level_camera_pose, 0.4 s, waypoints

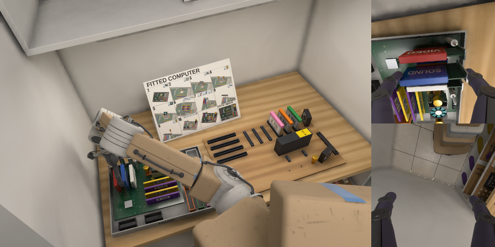R 639 627 114, 0 100 0, -53 0 85, 126, tips 0 -74 146, 0 74 147. L -344 910 611, 4 100 0, -19 1 98, 110, tips 0 63 147, 0 -63 148. Base. Camera 1006, -6 73 68, 100 9 0
R660657278500600500447500585126t500500500i500500500 L414727403504600500481501598110t500500500i500500500 B500500500

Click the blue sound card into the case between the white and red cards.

R660657279 L414729403505600500481501598000t500434484i500578477
